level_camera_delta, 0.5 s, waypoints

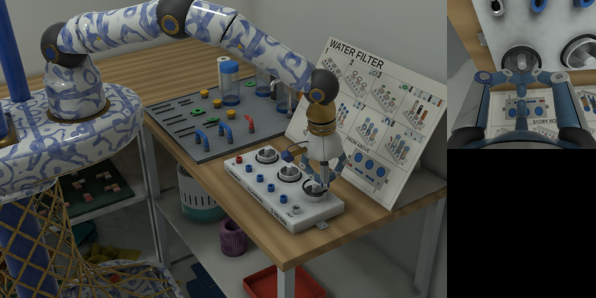R 189 722 1012, 8 100 6, 9 -7 99, 2, tips 0 -6 133, 6 4 133, -11 7 133. Base. Camera 782, -3 52 85, 100 6 0

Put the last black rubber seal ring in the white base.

R500515501501500499498t500503498i495497496m504498497
